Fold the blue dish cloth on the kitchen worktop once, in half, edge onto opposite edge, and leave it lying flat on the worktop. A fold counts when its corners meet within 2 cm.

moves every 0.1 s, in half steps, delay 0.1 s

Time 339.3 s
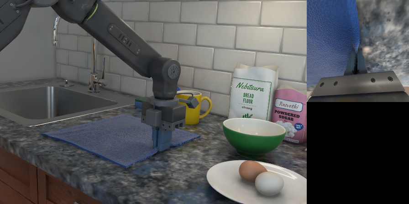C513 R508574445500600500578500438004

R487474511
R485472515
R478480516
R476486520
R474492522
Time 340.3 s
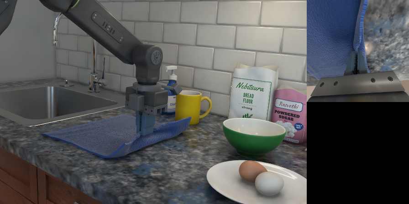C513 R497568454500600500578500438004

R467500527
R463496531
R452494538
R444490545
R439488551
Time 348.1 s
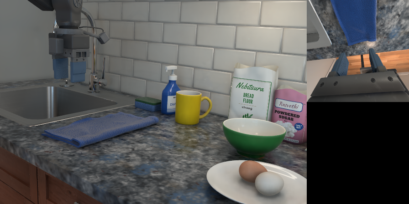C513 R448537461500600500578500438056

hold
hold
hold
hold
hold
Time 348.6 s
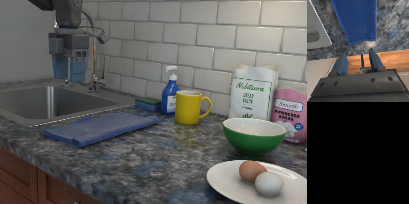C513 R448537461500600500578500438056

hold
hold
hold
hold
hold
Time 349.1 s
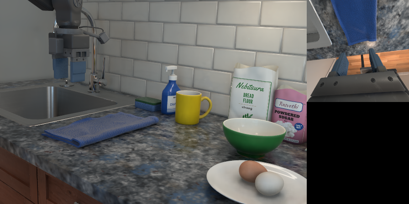C513 R448537461500600500578500438056

done
